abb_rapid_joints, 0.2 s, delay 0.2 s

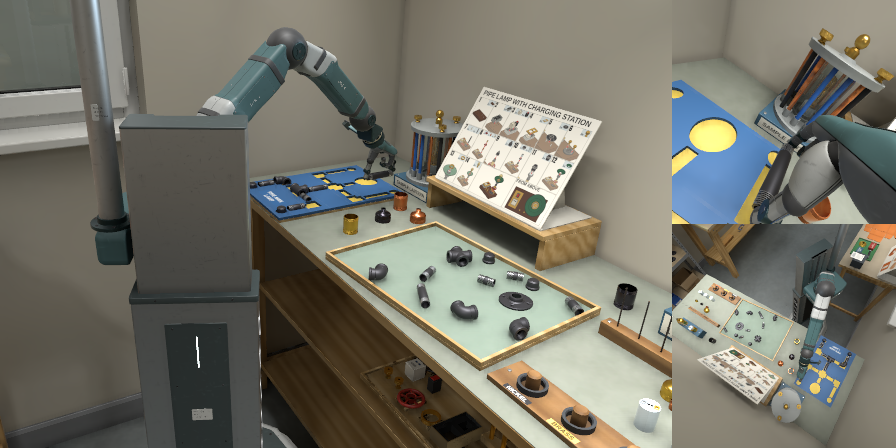R joints 50 44 89 10 19, 507 -495 88, 17 10 -98, 42 -91 -2, 56, tips 15 -3 125, 15 92 125, 7 45 63. Torso joints 664. Base. Camera -1307 -175 743, 91 -9 -41, -9 -100 3
MoveAbsJ [50.1,43.8,89.3,9.6,18.7], vmax, fine, tool0;
g_MoveTo 56.2;
Set_thumb [14.7,-2.8,124.6];
Set_index [15.0,92.3,125.3];
Set_middle [6.6,44.6,62.9];
Set_torso [663.8];
Set_base [0.0,0.0,0.0];

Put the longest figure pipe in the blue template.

MoveAbsJ [50.1,45.5,89.7,7.6,18.7], vmax, fine, tool0;
g_MoveTo 41.0;
Set_thumb [16.2,35.1,123.7];
Set_index [17.7,55.3,122.3];
Set_middle [6.6,44.7,62.9];
